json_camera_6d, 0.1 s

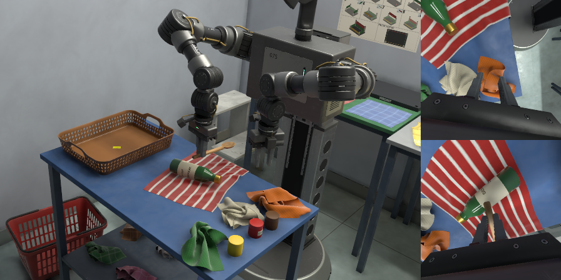R -33 45 1732, -7 88 47, -62 -40 67, 13. L 181 77 1632, -7 88 47, 96 -7 29, 34. Base. Camera 947, 7 -88 -47
{"right": {"position": [-0.033, 0.045, 1.732], "rotation": [-0.780, 0.246, -0.576, -0.623, -0.401, 0.672], "gripper": 0.013}, "left": {"position": [0.181, 0.077, 1.632], "rotation": [-0.286, -0.465, 0.838, 0.956, -0.073, 0.285], "gripper": 0.034}, "base": [0.000, 0.000, 0.000]}

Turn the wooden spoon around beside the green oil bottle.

{"right": {"position": [-0.032, 0.046, 1.727], "rotation": [-0.701, 0.291, -0.651, -0.710, -0.370, 0.599], "gripper": 0.000}, "left": {"position": [0.181, 0.077, 1.632], "rotation": [-0.285, -0.466, 0.838, 0.956, -0.075, 0.284], "gripper": 0.034}, "base": [0.000, 0.000, 0.000]}
